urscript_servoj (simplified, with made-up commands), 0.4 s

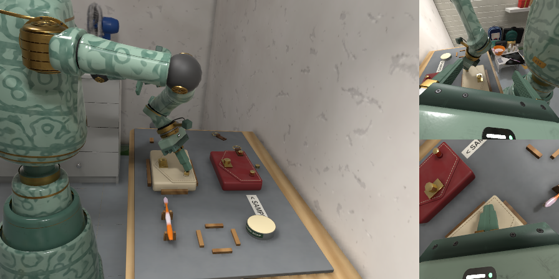R joints 96 24 -130 114 -163 98 116, 448 -198 845, 44 -37 -82, -65 -76 0, 0. L joints 40 31 -34 105 -98 96 -106, 382 43 1031, -34 -89 -31, -87 42 -26, 110. Torso joints 337. Base. Camera 104 -1114 1396, 37 83 -41, 93 -35 12
right: servoj([1.6756, 0.4263, -2.2723, 1.9850, -2.8479, 1.7026, 2.0248])
right: rq_move(255)
left: servoj([0.6973, 0.5369, -0.5861, 1.8408, -1.7114, 1.6814, -1.8507])
left: rq_move(0)
set_torso([0.337])
set_base([0.000, 0.000, 0.0000])

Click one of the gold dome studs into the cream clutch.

right: servoj([1.6624, 0.4405, -2.2669, 1.9771, -2.8382, 1.6727, 2.0161])
left: servoj([0.7034, 0.5347, -0.5865, 1.8363, -1.7110, 1.6839, -1.8494])
set_torso([0.335])
set_base([0.000, 0.000, 0.0004])
